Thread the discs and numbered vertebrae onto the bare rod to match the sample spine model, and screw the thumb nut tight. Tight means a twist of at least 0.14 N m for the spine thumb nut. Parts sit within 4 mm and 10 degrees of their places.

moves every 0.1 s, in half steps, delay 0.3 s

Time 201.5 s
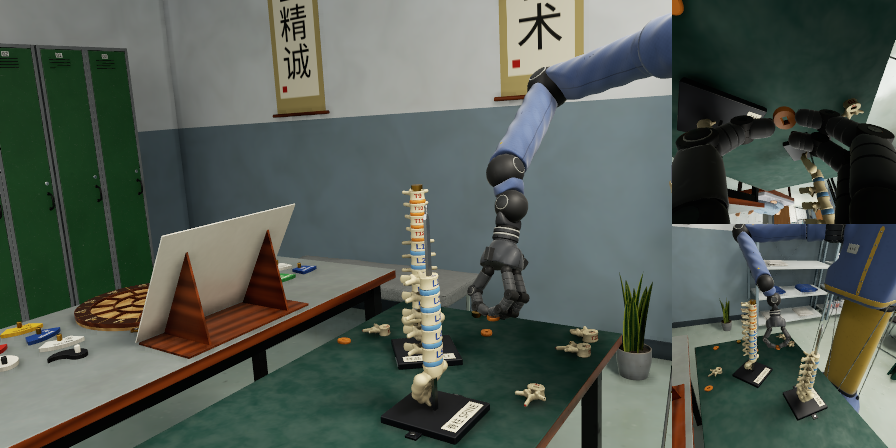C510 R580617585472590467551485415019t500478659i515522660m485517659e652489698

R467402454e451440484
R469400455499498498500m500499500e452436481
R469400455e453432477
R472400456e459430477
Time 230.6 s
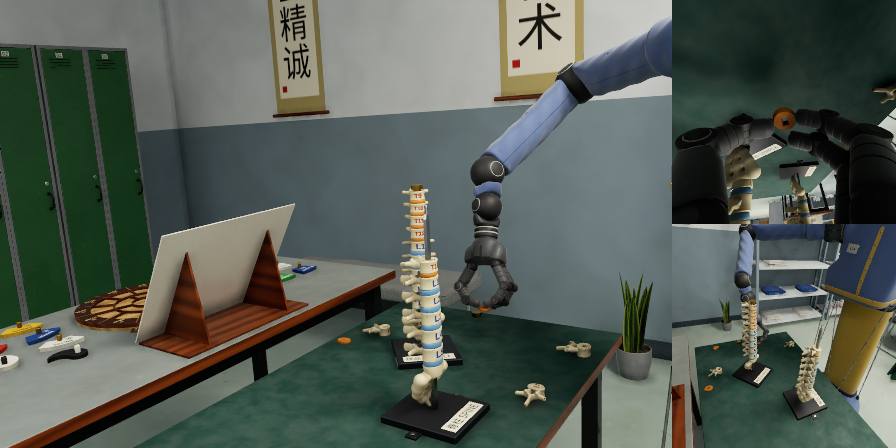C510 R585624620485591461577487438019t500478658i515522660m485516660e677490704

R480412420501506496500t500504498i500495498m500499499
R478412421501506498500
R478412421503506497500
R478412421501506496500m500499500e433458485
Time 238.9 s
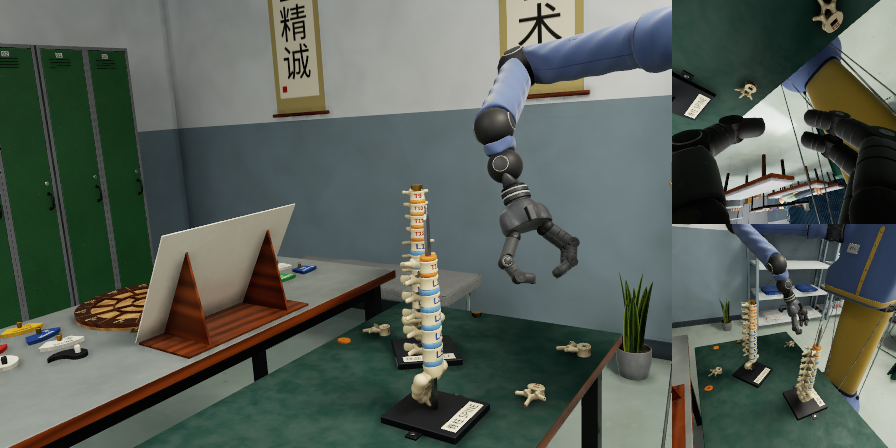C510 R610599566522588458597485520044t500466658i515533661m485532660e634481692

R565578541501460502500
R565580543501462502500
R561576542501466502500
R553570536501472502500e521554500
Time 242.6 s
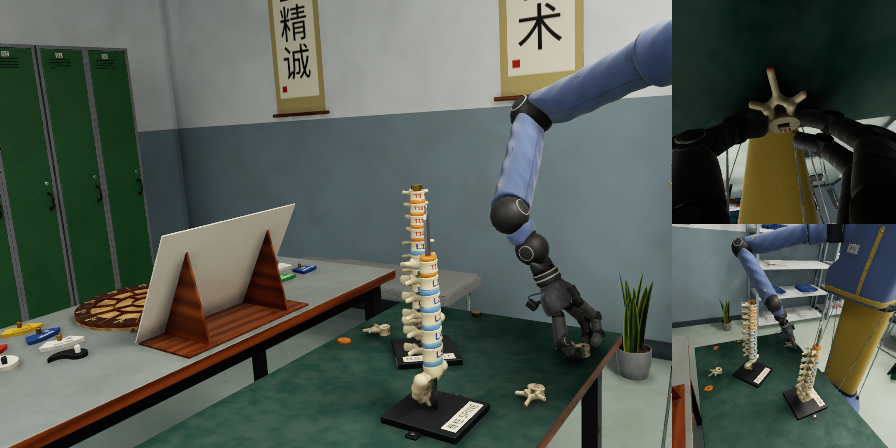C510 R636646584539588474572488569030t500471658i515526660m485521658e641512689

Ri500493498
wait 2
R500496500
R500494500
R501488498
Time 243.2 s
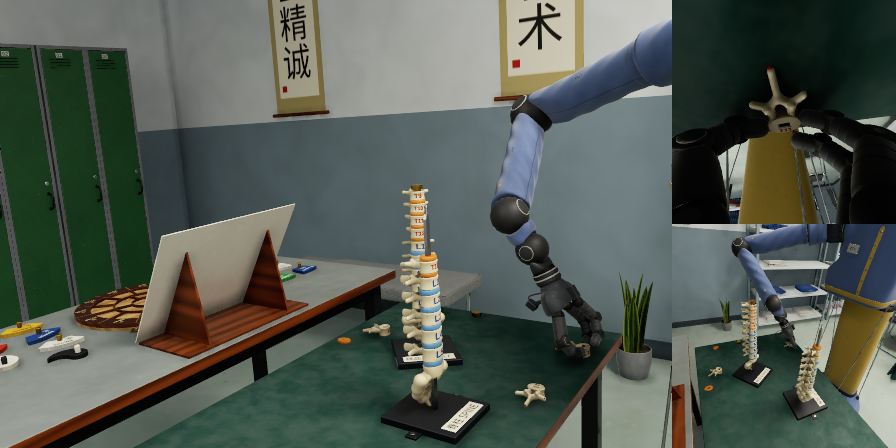C510 R636646584539588474572488569029t500472659i515526660m485520658e641512689

R501480496
R494470494
R485460492
R468448485
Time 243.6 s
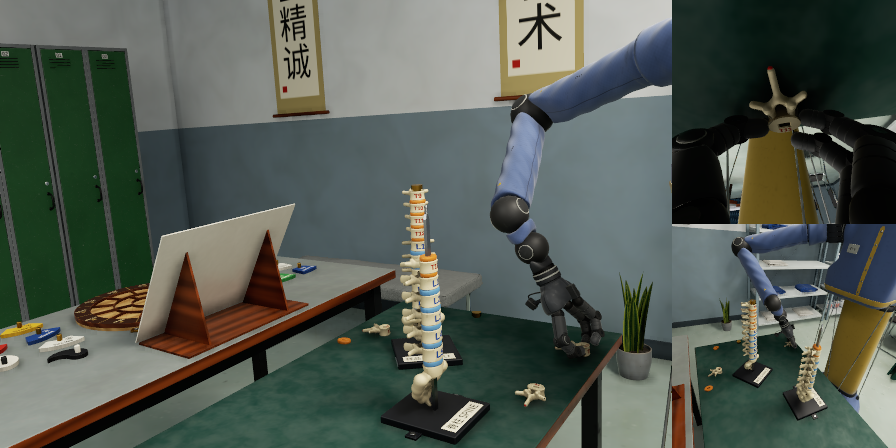C510 R636644584539588474572488569029t500472659i515526660m485520658e641511690

R453440477
R440430468
R432422462499502498500e444456482
R429420461
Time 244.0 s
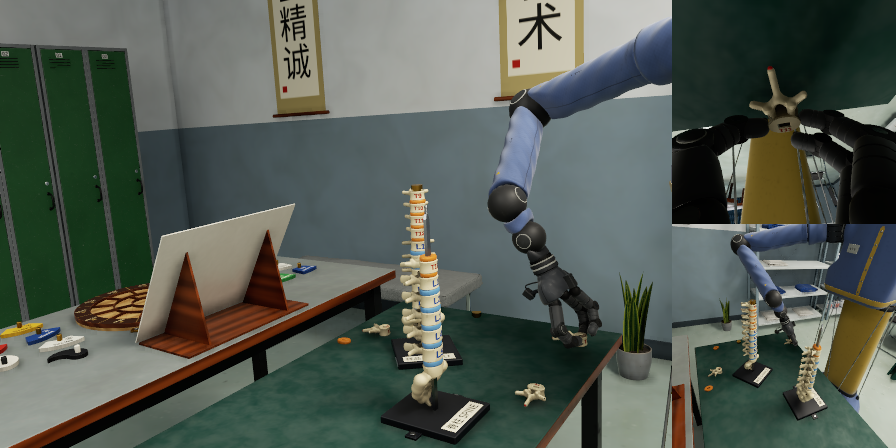C510 R632636582539588474572489568029t500472659i515526660m485520658e637506689

R429418461
R432418462499502498500
R432416462
R434416462e453450477
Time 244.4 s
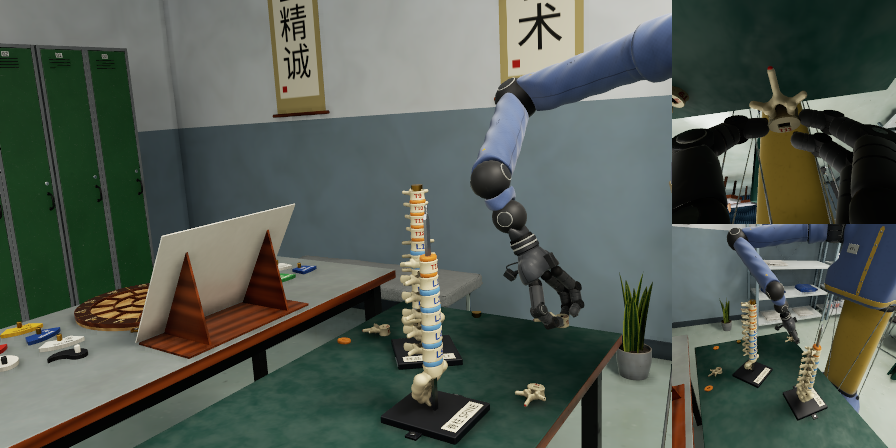C510 R618620575539588474573488568029t500472659i515526660m485519658e625497685

R436414461500502500500e455446476
R438412461e457442476
R440410460499502498500
R442408461499502498500
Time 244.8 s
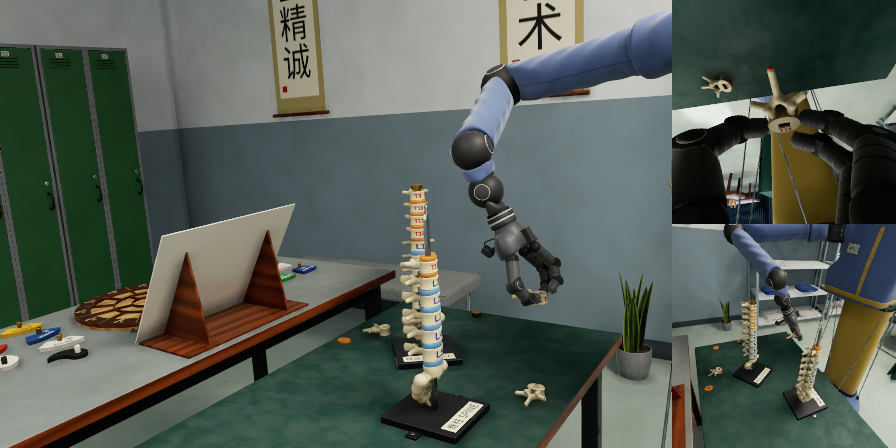C510 R603603568539588473573488567029t500472659i515526660m485519658e615486680

R445406463
R446406462500502500500
R450406459500504500500
R452406460e472440469
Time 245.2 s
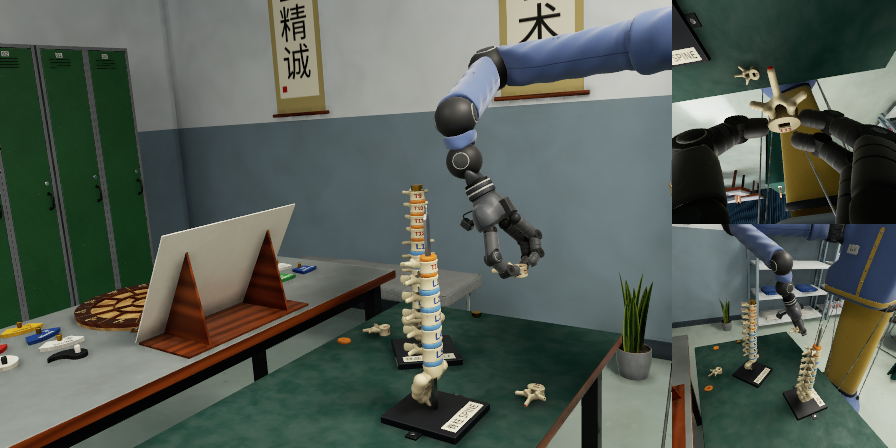C510 R591584560539588473574487566029t500472659i515526660m485519658e606475674

R452404460502502499500
R452402458
R455406455502502499500
R450408455
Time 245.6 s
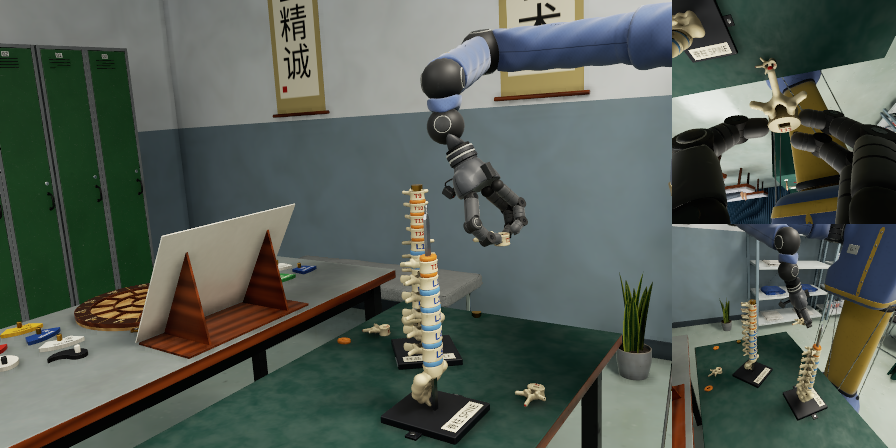C510 R580565553538588472575487564029t500472659i515526660m485519658e600462667

R445412452501502502500e471436452
R437422446e470404438
R430434442e472380423
R419454441502502499500e464412417
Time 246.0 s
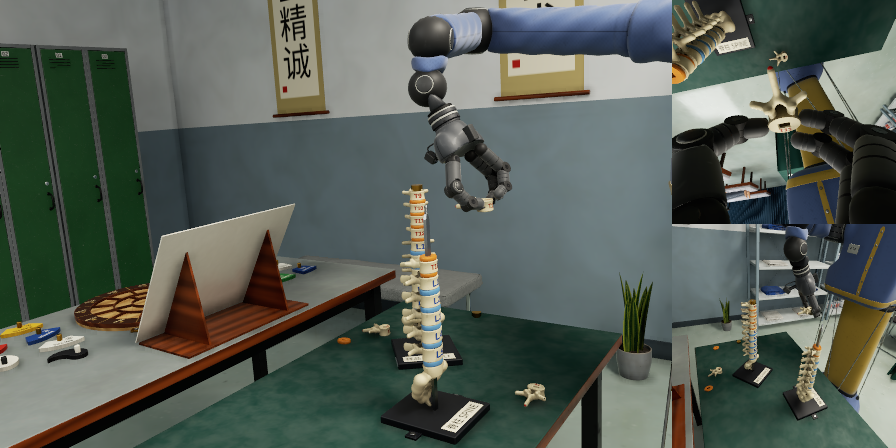C510 R570546544538589473576487563029t500472659i515526660m485519658e593449658

R411474444e457462421
R418500452
R434514464
R458522477
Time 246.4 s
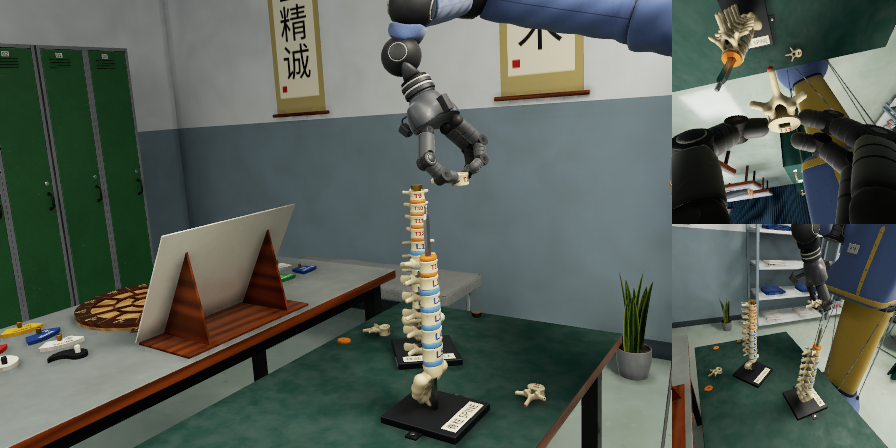C510 R554534532538589474577486562029t500472659i515526660m485519658e585431640

R477522486
R491518492
R496512495
R499504496501500502500
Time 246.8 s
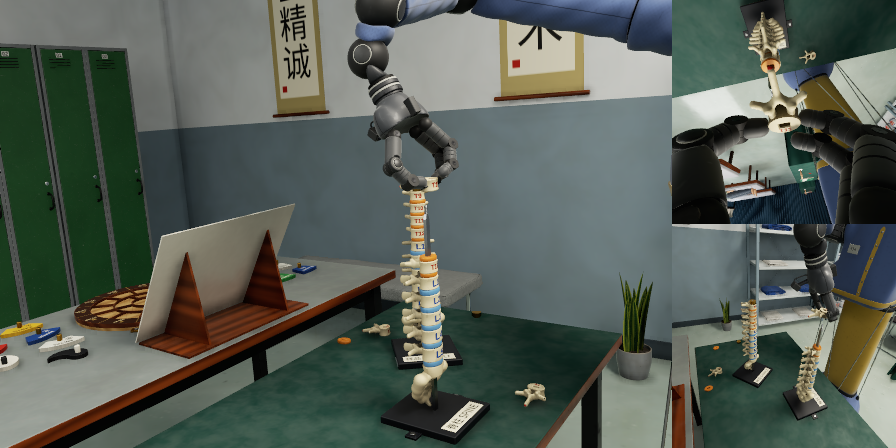C510 R542537526538589474577486562029t500472659i515526660m485519658e579433632

hold
R503498497501500502500
hold
R501498498
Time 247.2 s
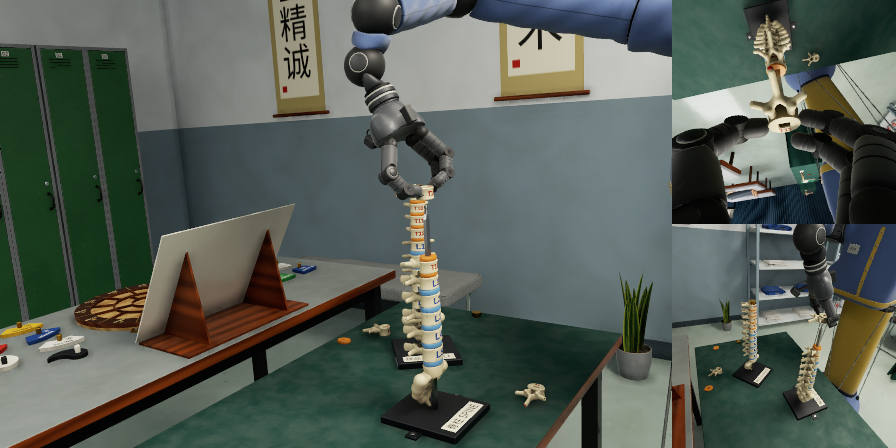C510 R540539525537589474577486562029t500472659i515526660m485519658e578434631

hold
hold
hold
R501504498498500501500
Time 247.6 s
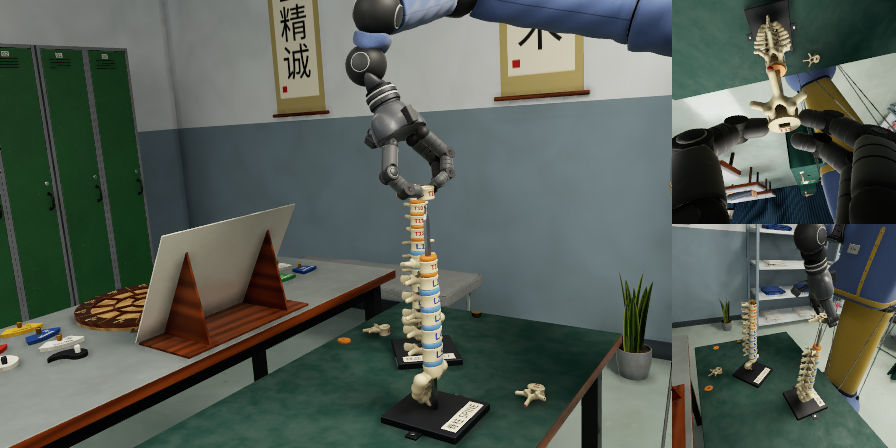C510 R541539525537589474577487562029t500472659i515526660m485519658e579434632

R501510498
R501512498
R501510496
R501510496
R501512498
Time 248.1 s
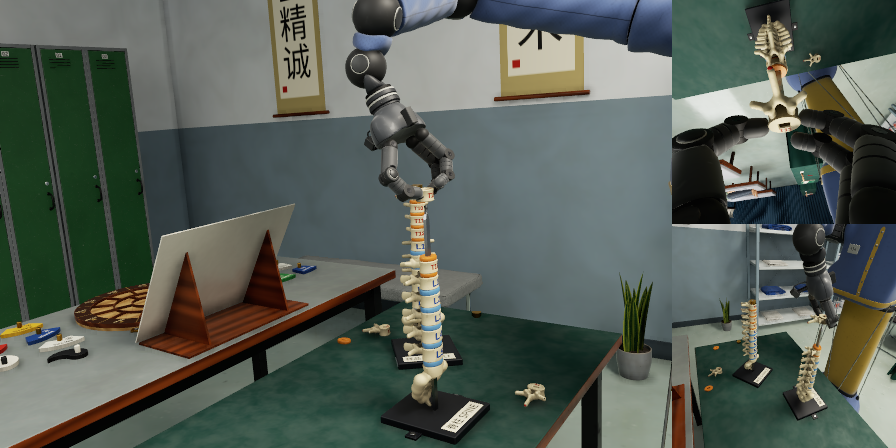C510 R541541525537589473577487562029t500472659i515526660m485519658e578436632

R501514498
R503518497
R501524498
R501528498
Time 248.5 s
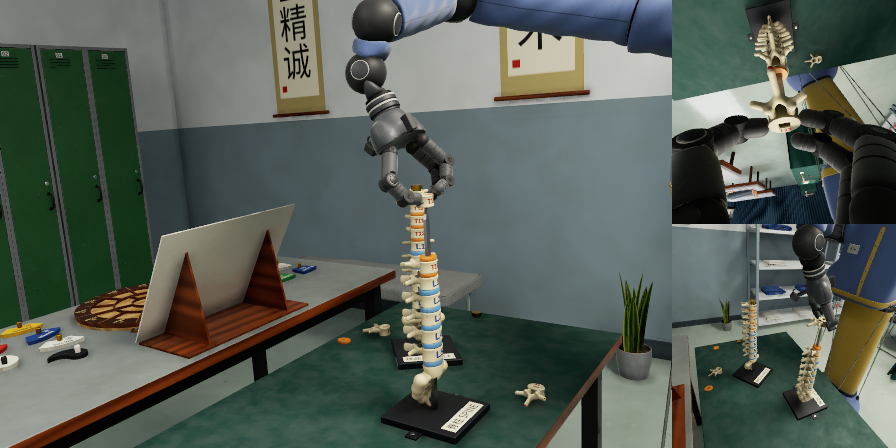C510 R540544525537589473577487562029t500472659i515526661m485519658e578438632

R501530498
R501534498
R501542498
R501550498
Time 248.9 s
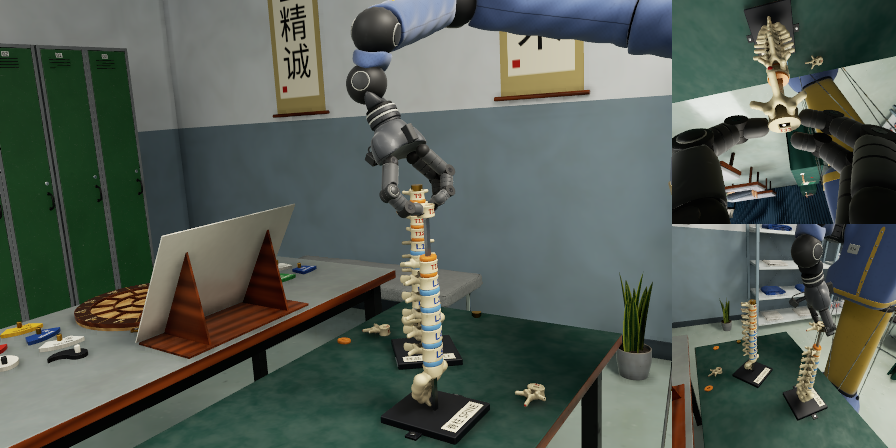C510 R541549525537589473577487562029t500472659i515526661m485519658e577442632

R501548498
R501544498e493522496
R501530498e495514497
R501518498
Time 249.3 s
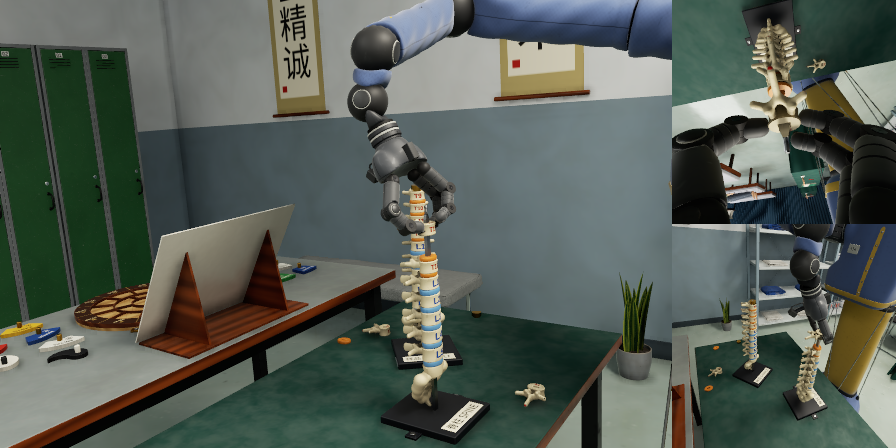C510 R541559525537589473577487562029t500472659i515526661m485519658e575448632

R501510498
R501506498
hold
hold
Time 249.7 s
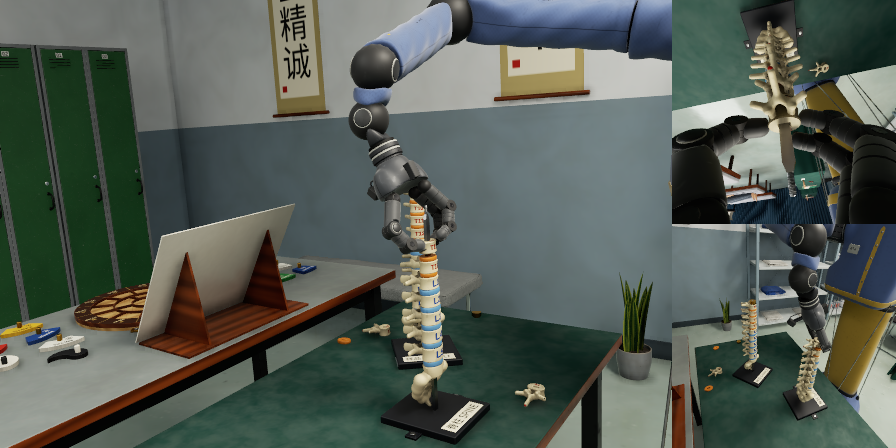C510 R541565525537589473577487562029t500472659i515526661m485519658e574450631

hold
R501500498t500502499i500496498
Rt500500499i500499500
Rt500498500i500501500m500502500
R499496498t500497500i500503500m500503500
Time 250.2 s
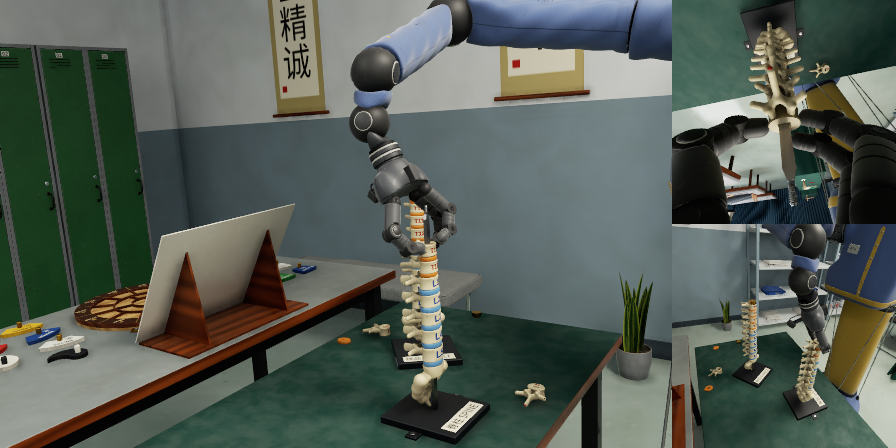C510 R541566525537589473577487562029t500472659i515526661m485519658e574451631

R499490498t500496500i500504500m500505500
R498482501t500495500i500506500m500510501
R495470504t500497500i500503499m500509501
R488462510500498500500t500499500m500507501
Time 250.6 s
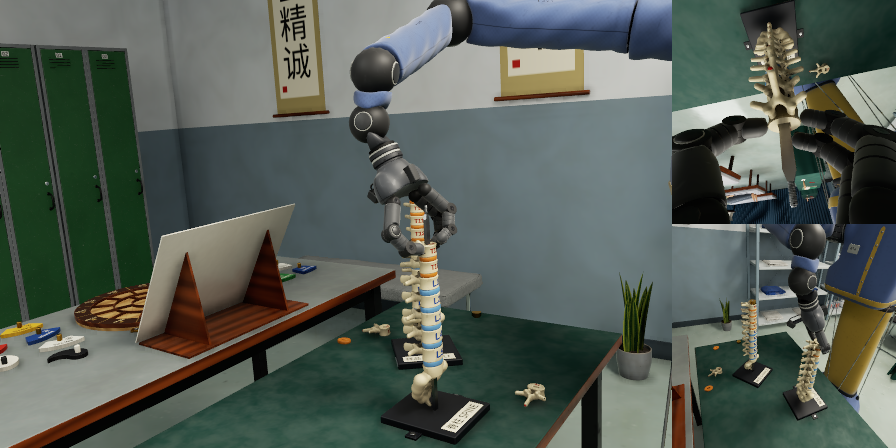C510 R540565525537589473577487562035t500468658i515529661m485522658e574450631

R475462529500496500500
R464470553500494500500t500501500
R456484576501492502500
R450494589501490502500
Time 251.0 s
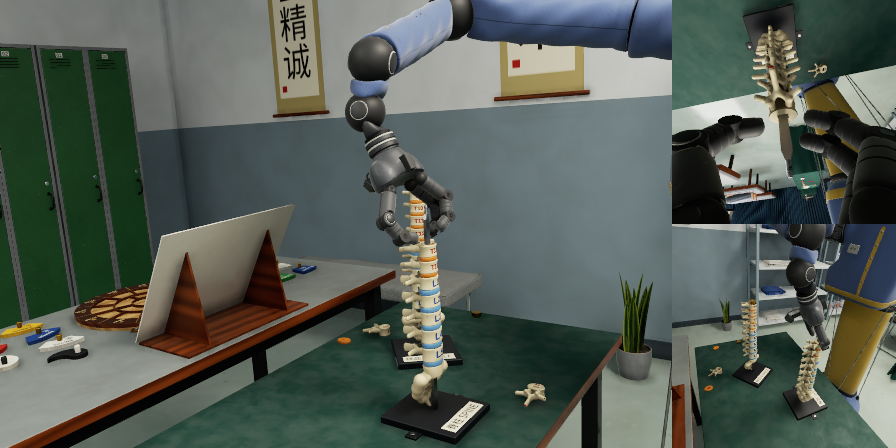C510 R537559529537589473576488564043t500466658i515532660m485531660e575446632

R450506597502490501500
R452514596502488501500
R456520595501488502500
R459526596501488502500
